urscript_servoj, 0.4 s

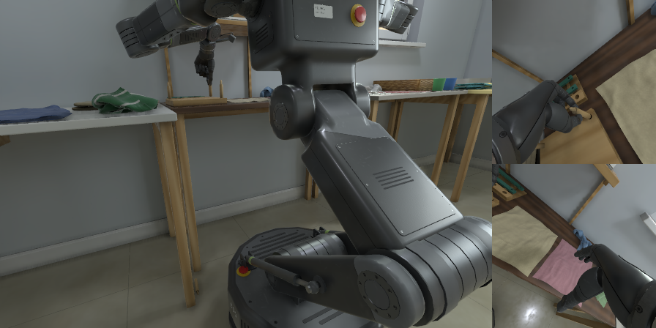R joints 107 73 -69 136 -100 91 -119, 400 -262 983, 0 0 -100, 100 0 0, 96, tips 15 -12 123, 21 106 124, 4 106 125, -13 107 122, -28 104 102. L joints 85 34 -71 104 46 -86 63, 577 111 870, 4 -1 -100, -100 1 -4, 3, tips 16 -33 124, 16 -56 125, 6 -45 63, -10 -43 56, -22 -41 51. Torso joints 185. Base. Camera -506 430 848, 86 -39 -32, -42 -91 -3
servoj([1.8697, 1.2804, -1.2005, 2.3765, -1.7525, 1.5908, -2.0743]) # right
rq_move(0) # right
set_thumb([0.015, -0.012, 0.123]) # right
set_index([0.021, 0.106, 0.124]) # right
set_middle([0.004, 0.106, 0.125]) # right
set_ring([-0.013, 0.107, 0.122]) # right
set_little([-0.028, 0.104, 0.102]) # right
servoj([1.4830, 0.5970, -1.2337, 1.8171, 0.7991, -1.5030, 1.1076]) # left
rq_move(246) # left
set_thumb([0.016, -0.033, 0.124]) # left
set_index([0.016, -0.056, 0.125]) # left
set_middle([0.006, -0.045, 0.063]) # left
set_ring([-0.010, -0.043, 0.056]) # left
set_little([-0.022, -0.041, 0.051]) # left
set_torso([0.185])
set_base([0.000, 0.000, 0.0000])

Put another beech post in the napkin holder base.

servoj([1.4696, 0.5993, -1.2389, 1.8195, 0.7865, -1.4937, 1.1120]) # left
rq_move(255) # left
set_thumb([0.017, -0.042, 0.122]) # left
set_index([0.018, -0.046, 0.121]) # left
set_ring([-0.011, -0.043, 0.056]) # left
set_little([-0.021, -0.041, 0.051]) # left
